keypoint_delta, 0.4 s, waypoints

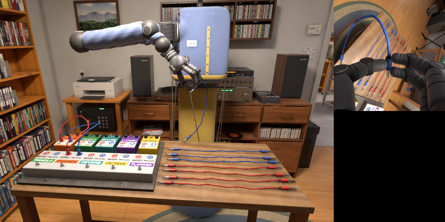R 137 210 967, 60 74 -31, 36 -60 -72, 6, tips 0 -16 159, 15 12 160, -15 12 161. Base. Camera 537, 0 33 95, 100 1 0

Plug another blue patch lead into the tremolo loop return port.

R411483512530473494508489494t500516489i500488494m500486492
